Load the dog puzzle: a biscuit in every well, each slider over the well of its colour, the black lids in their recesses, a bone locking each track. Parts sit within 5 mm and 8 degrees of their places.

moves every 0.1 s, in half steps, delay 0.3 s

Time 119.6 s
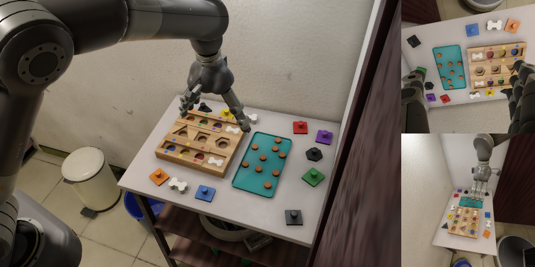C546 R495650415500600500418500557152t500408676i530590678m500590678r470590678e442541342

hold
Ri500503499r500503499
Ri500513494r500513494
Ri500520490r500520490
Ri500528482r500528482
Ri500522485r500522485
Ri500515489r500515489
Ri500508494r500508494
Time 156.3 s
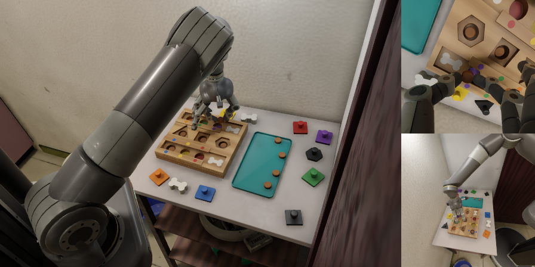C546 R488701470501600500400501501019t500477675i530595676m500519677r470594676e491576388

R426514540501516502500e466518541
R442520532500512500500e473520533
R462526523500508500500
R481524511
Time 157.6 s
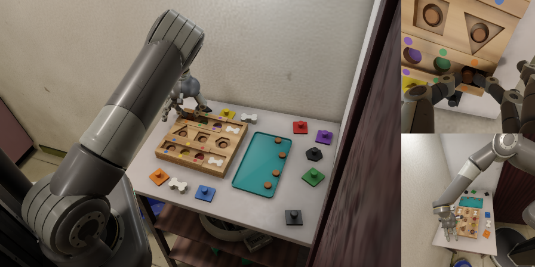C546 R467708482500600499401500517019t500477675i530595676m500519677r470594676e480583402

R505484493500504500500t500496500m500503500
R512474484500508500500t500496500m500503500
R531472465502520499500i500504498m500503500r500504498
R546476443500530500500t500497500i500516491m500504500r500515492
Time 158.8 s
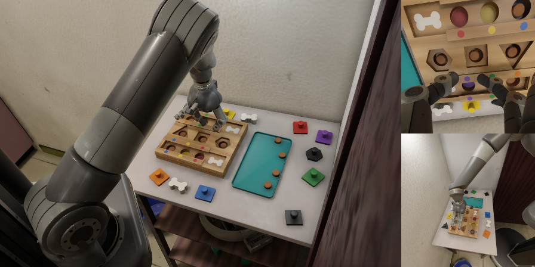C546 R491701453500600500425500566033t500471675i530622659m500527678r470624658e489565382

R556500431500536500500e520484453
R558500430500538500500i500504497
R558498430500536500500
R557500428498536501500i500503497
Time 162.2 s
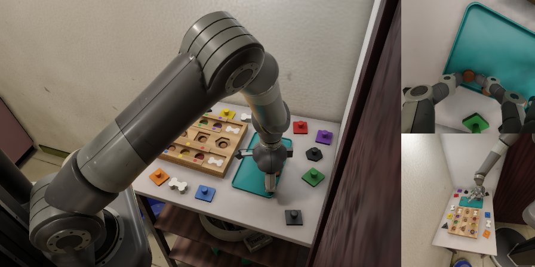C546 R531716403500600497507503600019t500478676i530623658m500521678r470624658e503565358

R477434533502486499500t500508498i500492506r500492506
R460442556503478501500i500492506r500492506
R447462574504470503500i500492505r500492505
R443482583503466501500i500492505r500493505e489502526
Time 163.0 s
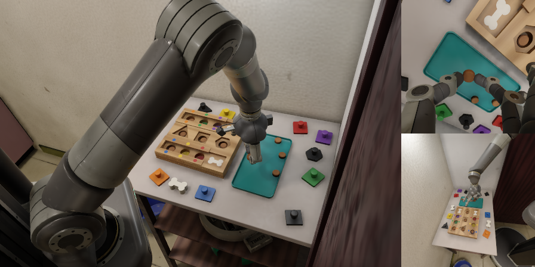C546 R514701427500600501473499596018t500480676i530604672m500521678r470607671e495558362

R440500587504464503500
R440500587506466503500
R441500584506466503500
R441500584505464504500
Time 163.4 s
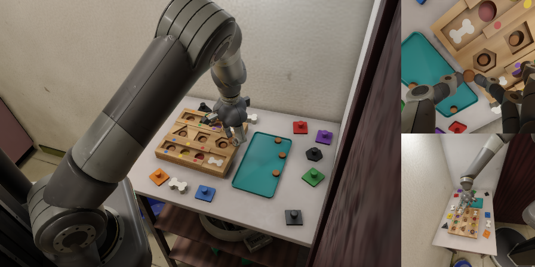C546 R501701447497600503447496585018t500480676i530600675m500521678r470606671e494563372

R442502586504464503500
R446510580504468503500
R451516570504472503500
R466526550504480503500
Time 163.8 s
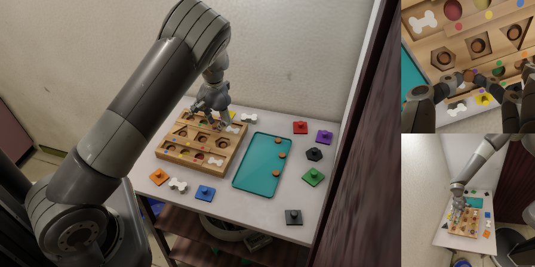C546 R487701466494600505426492567018t500480676i530600675m500521678r470607671e491570383

R481534531504488503500
R492530514503494501500
R499520503
hold
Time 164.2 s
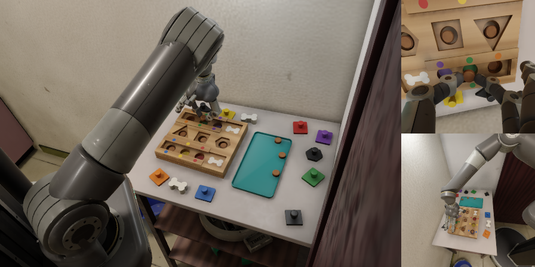C546 R480708476491599505418490556018t500480676i530600675m500521678r470607671e490580392

hold
hold
R500500500
Rt500505498m500492497
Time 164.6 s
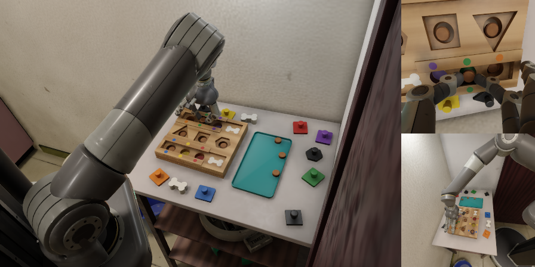C546 R480710476491599506418489556018t500480676i530600675m500521678r470607671e490582393

Rt500502499m500497499r500501500
R499502498t500499500m500501500
R499500498t500498500m500502500
R500494500t500497500m500503500
R496482502500498500500t500495500m500504500r500499501
R487472505501496502500t500493500i500512492m500505500r500508494
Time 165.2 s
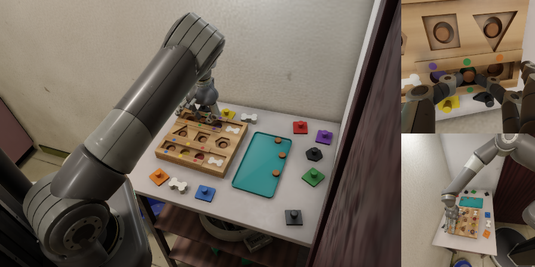C546 R480710476491599506418489556021t500478676i530600675m500523678r470607671e490582393

R460470515502488504500i500518488m500503500r500512491
R436478525503480505500i500519487r500508494
R429494532504478507500i500515489r500507495e490518519
R437512527503480505500i500509493r500511491e494528522
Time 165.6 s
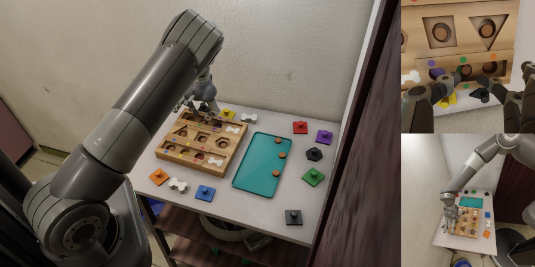C546 R476705478490599506415488551031t500473676i530608670m500527678r470610669e488579393

R455526518502486504500i500505495r500509492
R474532512502492504500r500508493
R489528504i500501499
R496518500i500505496
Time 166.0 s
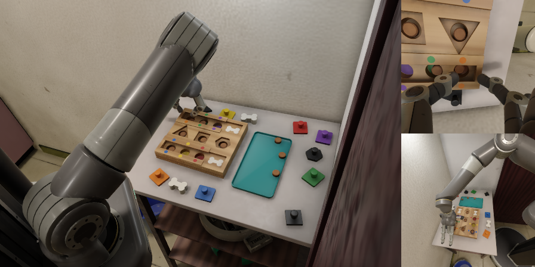C546 R462707484485599506409483538033t500471676i530623659m500527678r470622660e486584398

R498508501i500505496
R497504504
R495504507t500499500
R495502507
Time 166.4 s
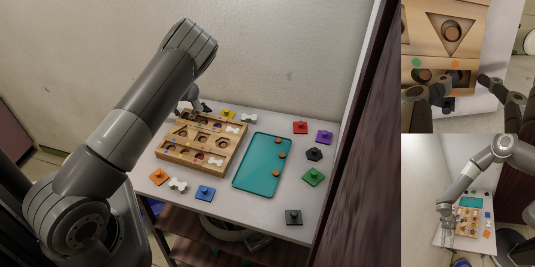C546 R461710484484599506409483537033t500471676i530624658m500527678r470625657e486587399

R497498504t500498501
R500490500
R500474500
R500462500
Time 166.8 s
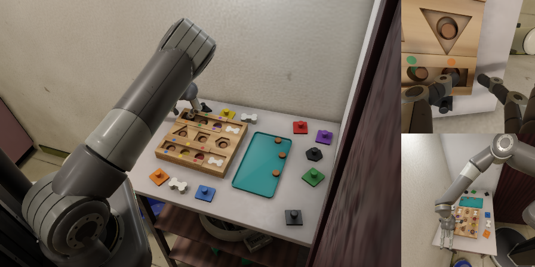C546 R460710486484599506409483537033t500471675i530623658m500527678r470625657e485588400

R500472500
hold
hold
R511494494500504500500
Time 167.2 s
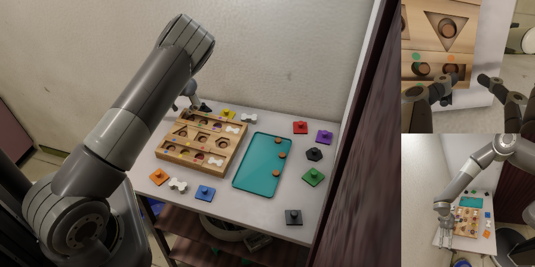C546 R460704486484598507409483537034t500470676i530623658m500527678r470625657e485584399

R523490483499512498500
R542490473499522498500
R555494463499530498500
R566496457498536496500
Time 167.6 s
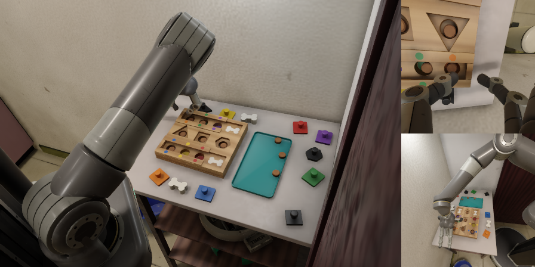C546 R462703484485599507410483541034t500470676i530623658m500527678r470625657e486582397

R567498456496536497500
R567498456496536497500
R569500456496536497500
R567500456496536497500
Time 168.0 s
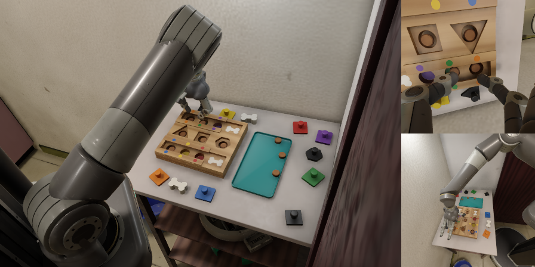C546 R476702476489599509424485563034t500470676i530623658m500527678r470625657e489576390

R568500458496536497500
R567500456496536497500
R568500458496536497500
R570498457496536497500
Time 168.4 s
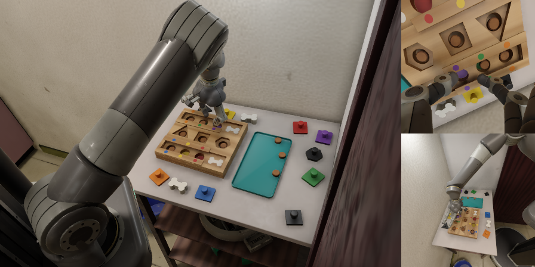C546 R493703465494599509447489584034t500470676i530623658m500527678r470625657e492571383

R567500456495536498500e513494477
R567500456495536498500e514498476
R567500459496536497500
R568498458496538497500
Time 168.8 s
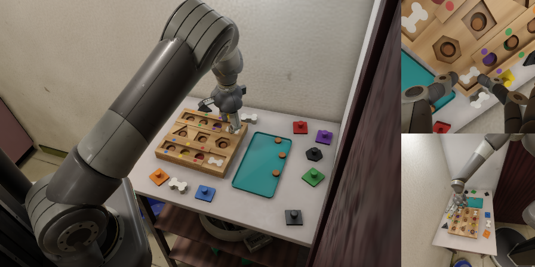C546 R507702456497600508470492595034t500470676i530623658m500527678r470625657e495569378

R568498458496536500500
R570500457496536500500
R568502458496536500500
R568504458496536500500
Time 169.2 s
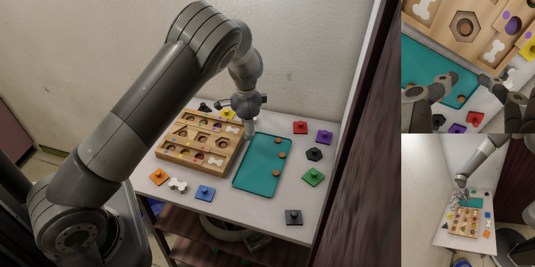C546 R525702445500600505502495600034t500470676i530623658m500527678r470625657e497568373

R568510458496536500500
R567522459496534500500
R560536463498530501500
R538540477498520501500
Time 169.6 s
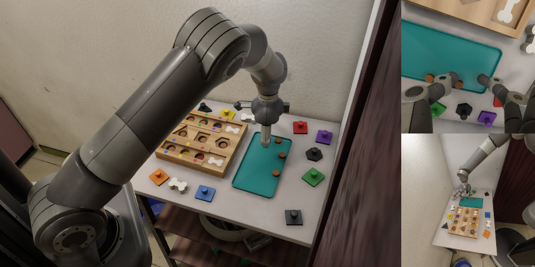C546 R540704436500600501530499595034t500470676i530623658m500527678r470625657e501571370

R517534489499510498500
R502518499
hold
R500500500
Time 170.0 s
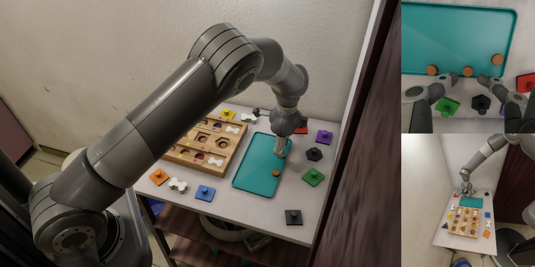C546 R547712431500600500543500590034t500470676i530623658m500527678r470625657e505577370

hold
R500502500
R503510501
R503520501
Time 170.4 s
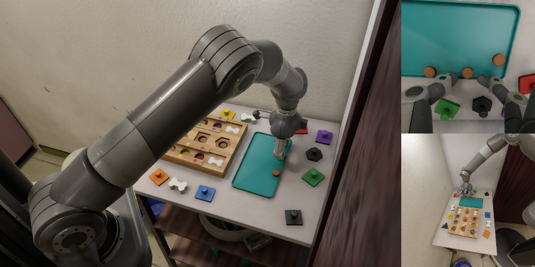C546 R547712432500600500542500591034t500470676i530623658m500527678r470625657e505577371

R503520501
R500516500
hold
hold
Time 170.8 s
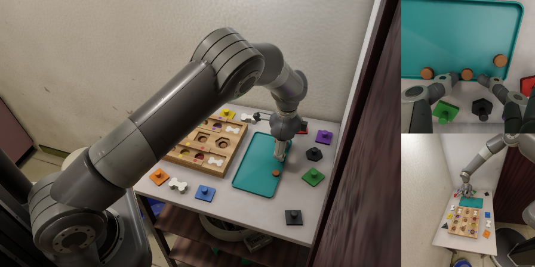C546 R548716432500600500542500591034t500470676i530623658m500527678r470625657e505580372

hold
R500502500496500502500t500505499m500496500
R501504502493500504500t500506499m500490500
R501504502
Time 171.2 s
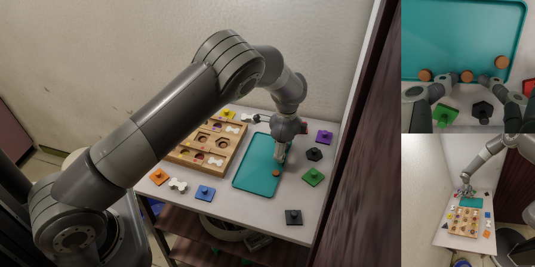C546 R547716432500600500542500591034t500470676i530623658m500527678r470625657e506581372

Rt500505500m500496500
R498502496t500504500m500497500
R499498498t500501500
R498488501t500502499i500499500m500493498r500498502
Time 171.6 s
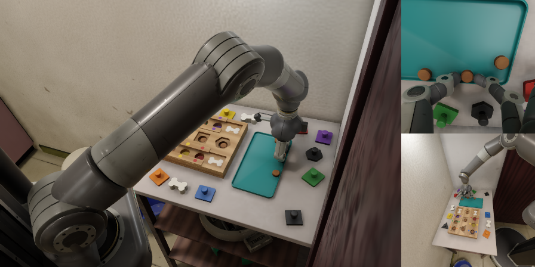C546 R548717432499600497542503591021t500475676i530623658m500520678r470625657e506582373

R494474501500498500500t500505498i500495504m500489496r500494506
R480450502500490500500t500506498i500492507m500488496r500493506
R462434502500482500500t500508497i500493506r500492506
R443444504500474500500i500494504r500492506
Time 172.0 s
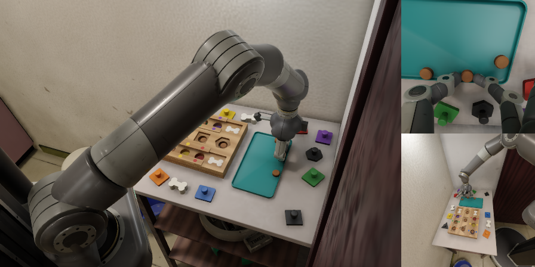C546 R547714432499600497542503591019t500476676i530619662m500518677r470623659e505580373

R429464507502468499500i500495504r500492506
R425482509503466501500i500497502r500492505
R422492508501464502500t500507498r500492505e485474492
R423498505501464502500r500492505
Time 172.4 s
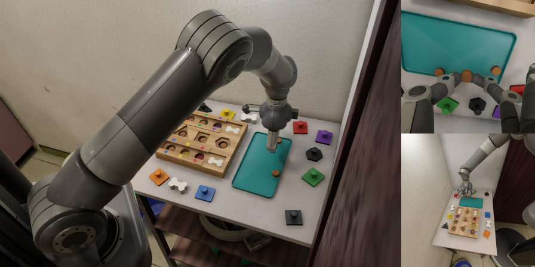C546 R533702433500600499520501598018t500476675i530608670m500517677r470612667e499568370

R424500507503466501500i500498501r500492505
R422500508503466501500r500492505
R421500506501464502500i500497502r500495503
R424500507501464502500i500496502r500497501
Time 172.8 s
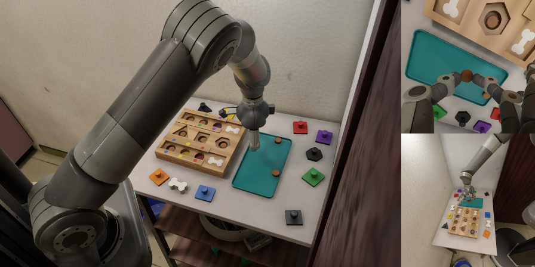C546 R518701435500600500496500600018t500476675i530608670m500517677r470604672e495562369

R424500507503466501500
R424500507503466501500
R424498507501464502500i500497501r500497501
R424500507501464502500i500496502r500496501
